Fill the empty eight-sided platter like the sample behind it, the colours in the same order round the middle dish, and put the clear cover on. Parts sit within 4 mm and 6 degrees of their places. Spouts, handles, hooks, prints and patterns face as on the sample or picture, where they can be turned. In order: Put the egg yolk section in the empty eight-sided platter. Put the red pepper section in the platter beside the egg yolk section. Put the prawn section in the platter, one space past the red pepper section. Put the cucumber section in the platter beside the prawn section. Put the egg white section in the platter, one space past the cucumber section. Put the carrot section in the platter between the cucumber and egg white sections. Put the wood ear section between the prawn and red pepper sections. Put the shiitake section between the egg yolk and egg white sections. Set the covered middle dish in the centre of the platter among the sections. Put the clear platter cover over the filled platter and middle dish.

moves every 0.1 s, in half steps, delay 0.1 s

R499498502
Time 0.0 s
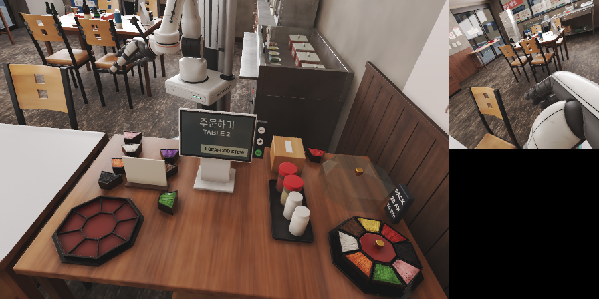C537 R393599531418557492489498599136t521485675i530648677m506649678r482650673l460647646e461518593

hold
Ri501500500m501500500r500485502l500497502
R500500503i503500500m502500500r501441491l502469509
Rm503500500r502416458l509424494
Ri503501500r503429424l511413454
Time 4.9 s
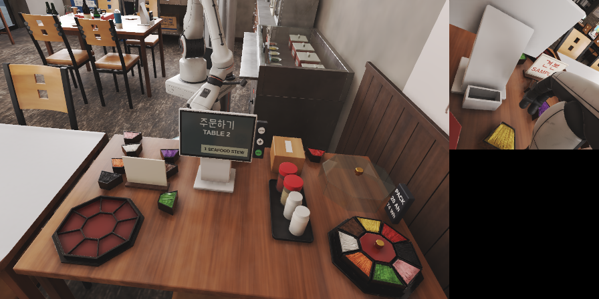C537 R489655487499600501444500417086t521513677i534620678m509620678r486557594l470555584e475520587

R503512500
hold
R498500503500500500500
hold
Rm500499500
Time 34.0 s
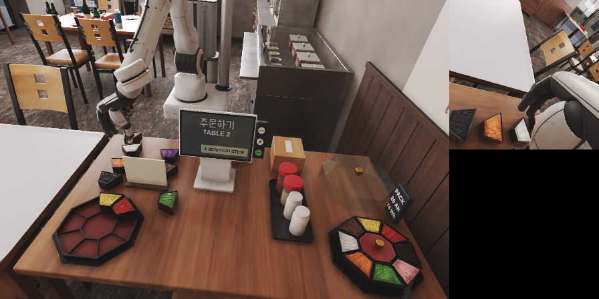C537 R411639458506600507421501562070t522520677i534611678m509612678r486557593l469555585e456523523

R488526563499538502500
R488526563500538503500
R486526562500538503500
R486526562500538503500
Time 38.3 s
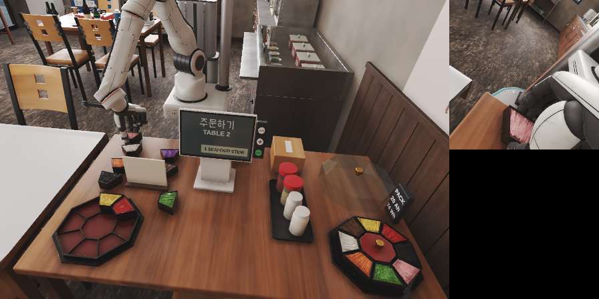C537 R403670502500600500510500599052t521529677i534602678m509603679r486557593l469555585e440526523

Rt500509498i499496499m500496498r500500497l501501497
Rt501516496i499492498m500492497r500500496l501501496
Rt501519496i499491498m499491497r500500496
Rt501519496i499490498m499490497r500500496l501501496
Rr500500496
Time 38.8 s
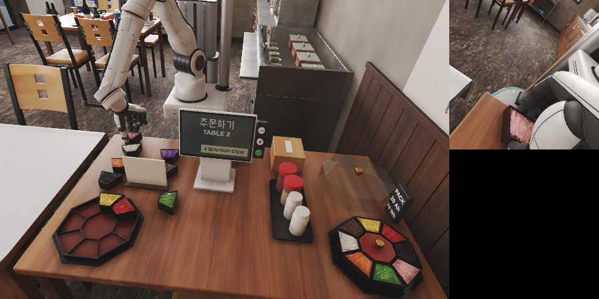C537 R403670502500600500510500599051t522530676i534602678m509602678r486557590l470556581e440526523

Rr500501496l501501497
Rr500501496l500501497
hold
R500492500r499501496l500501497
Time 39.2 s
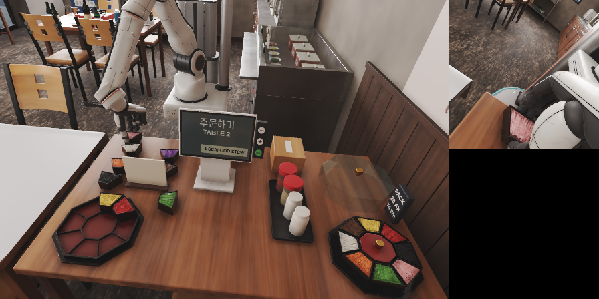C537 R403670502500600500510500599050t521530676i534602678m509602678r486558585l470557577e440526523

R501482498500498500500
R502462494500492500500r499501497l500501497
R502440484500486500500
R506432472500478500500r500502498l500501498
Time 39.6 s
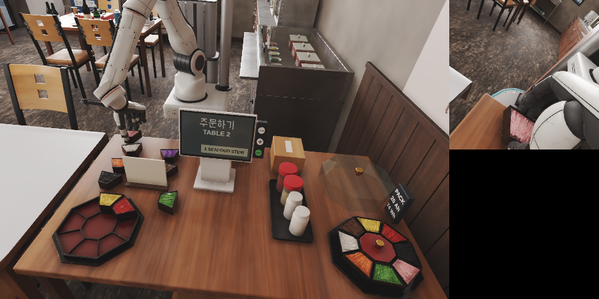C537 R403666502500600500507500600050t521530676i534602678m509602678r486559581l469559574e442525525

R507440460500468500500
R506454455500462500500
R508466453500460500500
R508476456502462501500
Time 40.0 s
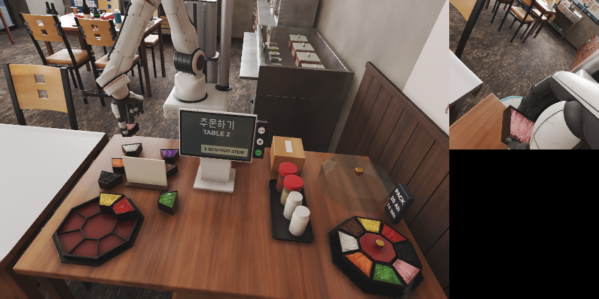C537 R404653494500600500485500599050t521530676i534602678m509602678r486560580l469560572e449521530

R506478455499462502500
R508476453499460502500
R506474455500462500500
R506474455500462500500
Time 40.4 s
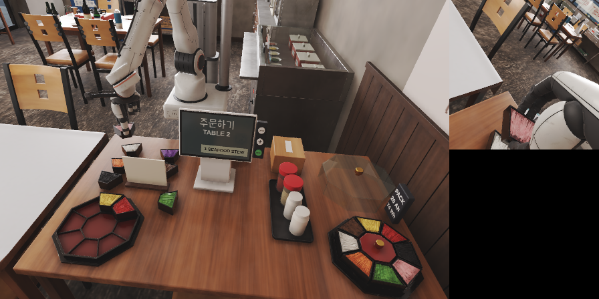C537 R406647483500600501453499588050t521530676i534602678m509602678r486560580l469560572e454520531

R506476455497462500500
R508476456497462500500
R508476456500462500500
R506476455500462500500
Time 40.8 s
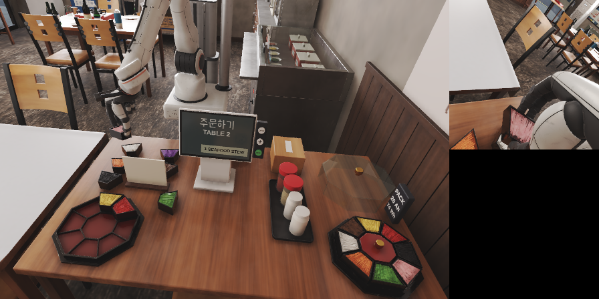C537 R407642473500600500430500571050t521530676i534602678m509602678r486560580l469560572e457519533

R506476455497462500500
R506474455497460500500
R507474458499462502500
R507476458498462499500
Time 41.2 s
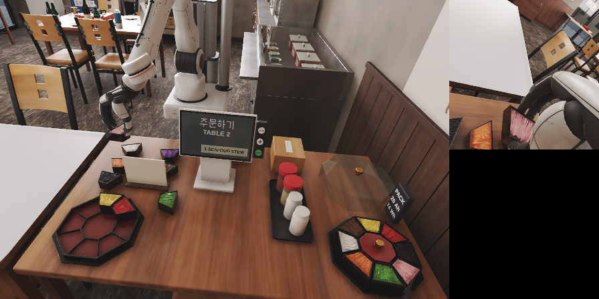C537 R408638464500600500414500551050t521530676i534602678m509602678r486560580l469560572e459518535

R508476456498462499500
R506476455497462500500
R505476456497462500500
R505480456499462502500
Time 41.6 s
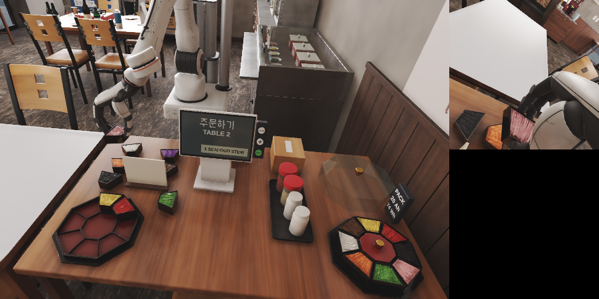C537 R410633454500600500403500524050t521530676i534602678m509602678r486561580l469560572e460517538

R508486456499462502500
R508492456498462499500
R506494455498462499500
R505498456497462500500
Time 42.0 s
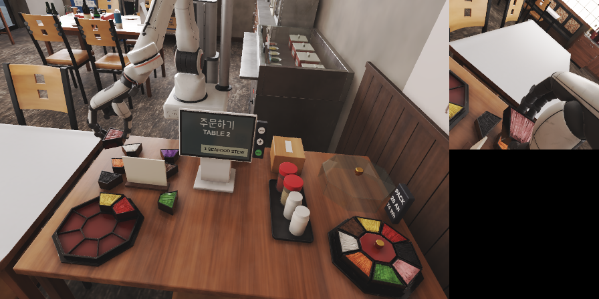C537 R411630444500600501400500495050t521530676i534602678m509602678r486561580l469560572e461517539

R507498458497460500500
R504498468497470500500
R502498484
R500500500497498498500
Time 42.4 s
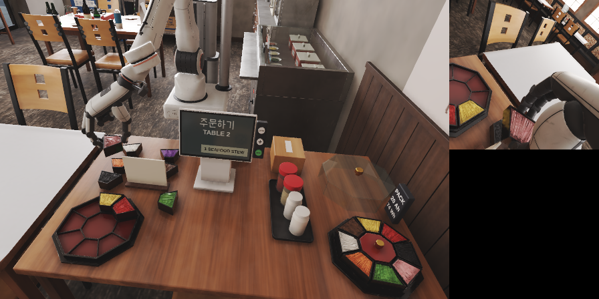C537 R412629434499600501405500468050t521530676i534602678m509602678r486561580l469560572e460517538

hold
hold
hold
R502498481500484500500
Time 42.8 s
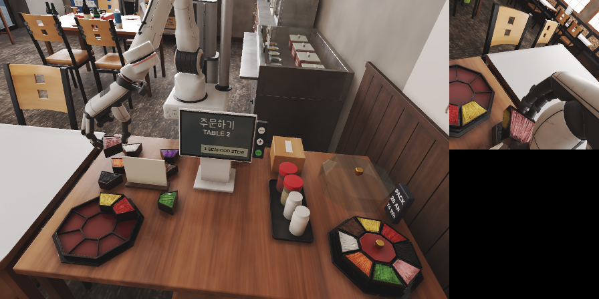C537 R412630434500600500406500467050t521530676i534602678m509602678r486561580l469560572e460517539

R506498462500468500500
R506498455500462500500
R505498456499460502500
R505498456497460500500
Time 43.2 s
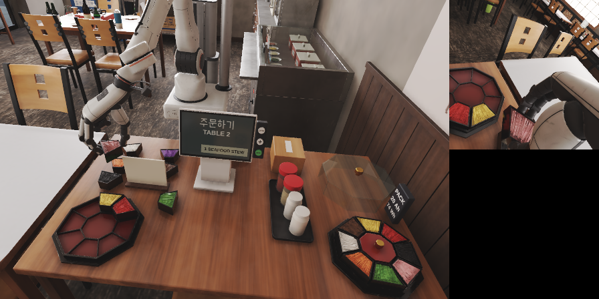C537 R413630427500600501414501450050t521530676i534602678m509602678r486561580l469560572e460517537

R505502456497462500500
R506508455497462500500
R506512455498460499500
R505518456498462499500
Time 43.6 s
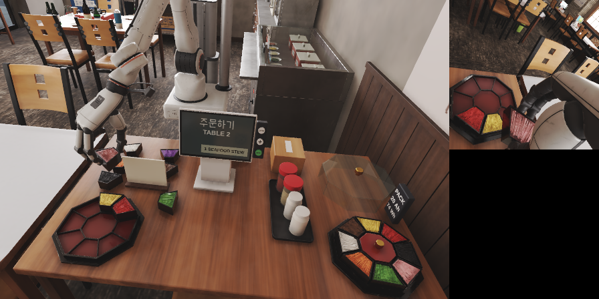C537 R415632416500600501435501424050t521530676i534602678m509602678r486561580l469560572e456520531

R505520456497462500500
R504520458496464499500
R503518460496466499500
R503516462497466500500
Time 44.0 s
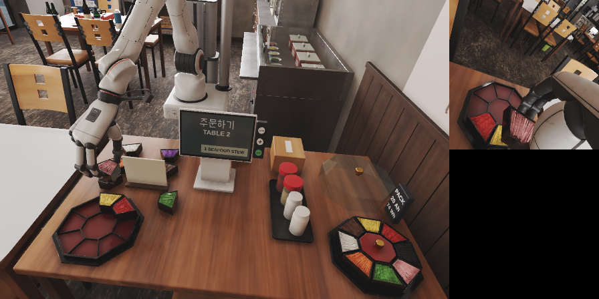C537 R416636408500600501456501410050t521530676i534602678m509602678r486561580l469560572e454522525

R504518461497466500500
R504520461498466499500
R506520459498464499500
R507520458497462498500
